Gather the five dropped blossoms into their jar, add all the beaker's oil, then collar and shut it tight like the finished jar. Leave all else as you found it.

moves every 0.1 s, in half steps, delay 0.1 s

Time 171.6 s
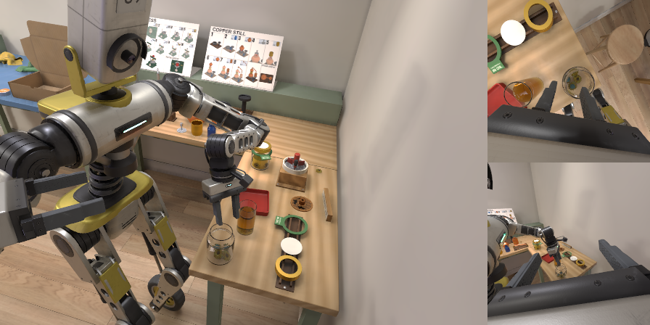C535 R449580339581507559559477422110e376641321 L507652401516596477419500441044e521619481

L570490586499474497500
L573494585499474497500
L573496585500474500500
L573496585500474500500
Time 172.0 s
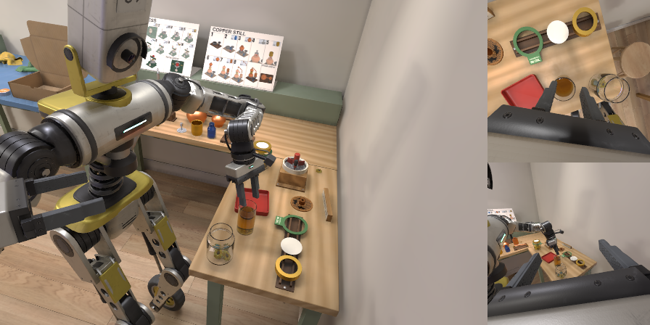C535 R449580339581507559559477422110e376641321 L523650420522596481433500426044e515612503

L573496585501474498500
L573496585501474498500
L573496585501474498500
L570496586499474497500
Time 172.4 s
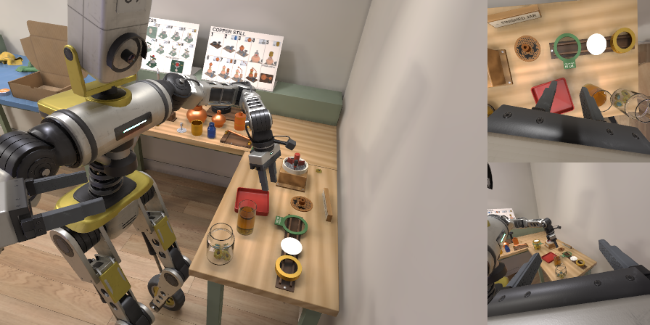C535 R449580339581507559559477422110e376641321 L539649439526595485449501414044e506603518

L570496586499474497500
L573494585501474498500
L573496585500474500500
L572496587501474498500
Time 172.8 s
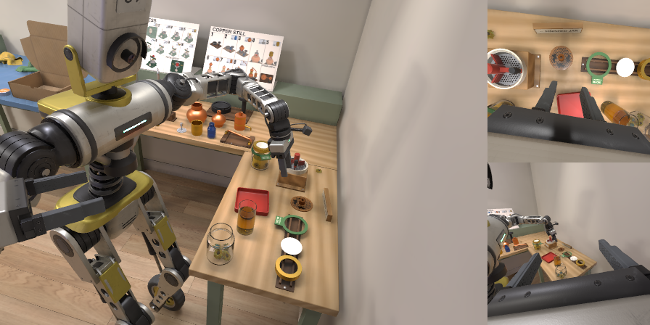C535 R449580339581507559559477422110e376641321 L555648458529595490467501406044e500596525

L570496586499474497500
L571496584499474497500
L571496584501474498500
L571498584501474498500
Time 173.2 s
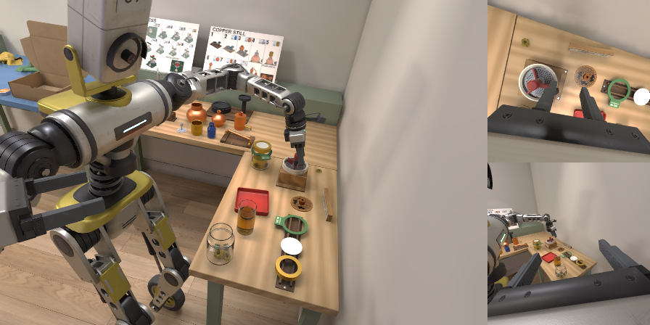C535 R449580339581507559559477422110e376641321 L571647477532595496486500401044e498595526

L571506584501474498500
L568522581501474498500
L565542574501474498500
L554564563499474497500
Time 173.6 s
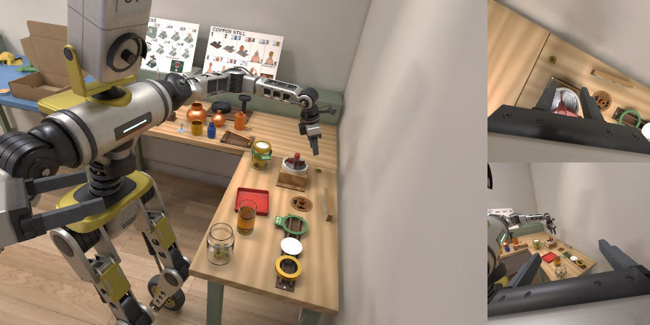C535 R449580339581507559559477422110e376641321 L586650496532595502506500400044e503599522

L541586545499474497500
L527590528501478498500
L516580514501484498500
L506556505501490498500
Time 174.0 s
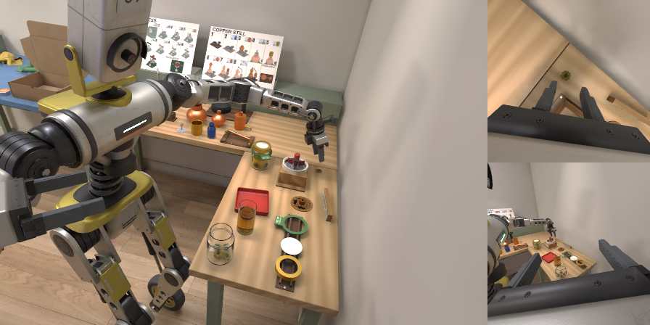C535 R449580339581507559559477422110e376641321 L594667505532594507524499403044e507607516

L502524501
hold
L499500497
hold
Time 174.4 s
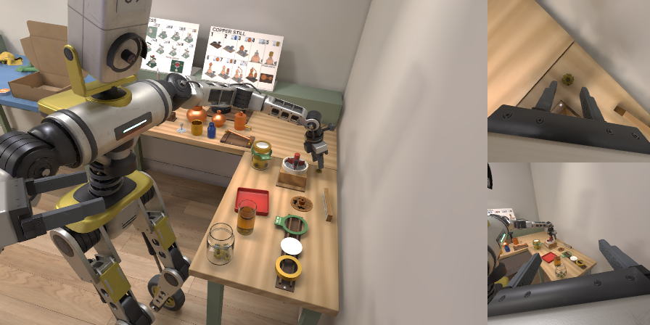C535 R449580339581507559559477422110e376641321 L595672505533594509527499404044e507608515

L504510502502500501497
L511528505502500501496
L515542505
L514546507500500500497
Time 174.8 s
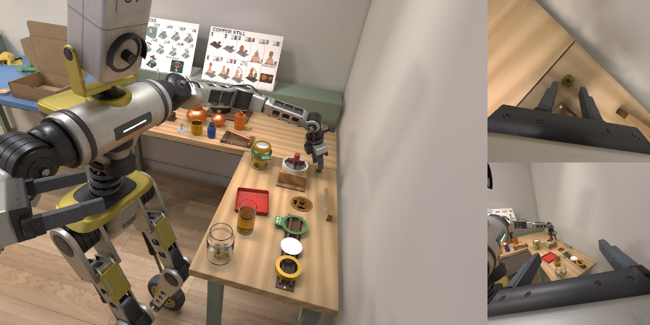C535 R449580339581507559559477422110e376641321 L596677506532594509527500404040e509611512

L511534505
hold
hold
hold
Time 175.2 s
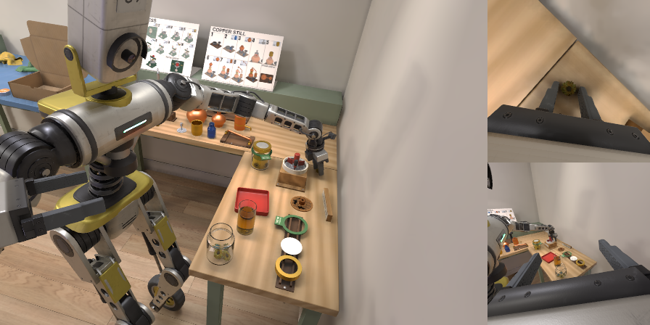C535 R449580339581507559559477422110e376641321 L598682507532594509527500404037e510614509

L500500500501498498497
L500502500500500500496
L500500500500500500500
L500500500500500500497
